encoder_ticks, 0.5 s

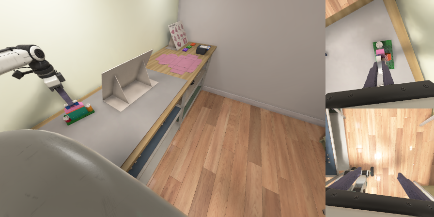R joints 115 80 -87 120 -72 111 -126, 331 -362 306, 0 0 -100, -16 -99 0, 128. L joints 73 95 -81 64 95 -83 -48, 290 723 134, 1 0 -100, 30 95 0, 15. Torso joints 396. Base. Head 30 46. Camera 140 40 566, 60 35 -72, 50 -87 0
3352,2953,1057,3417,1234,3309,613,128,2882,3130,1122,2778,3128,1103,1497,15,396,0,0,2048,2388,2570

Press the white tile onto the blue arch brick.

3352,2944,1057,3416,1236,3310,620,128,2864,3116,1099,2755,3149,1136,1484,0,395,0,0,2048,2387,2570
